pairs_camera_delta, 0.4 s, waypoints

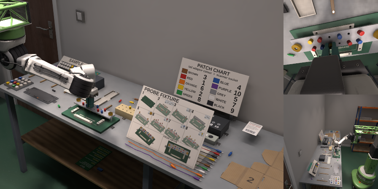R -307 64 1929, -2 87 49, 81 30 -50, 11. Base. Camera 1079, 3 -87 -49

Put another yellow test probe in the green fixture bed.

position x=+0 y=+2 z=+1 rotation rx=+0.0 ry=+0.1 rz=+0.0 grip=+10
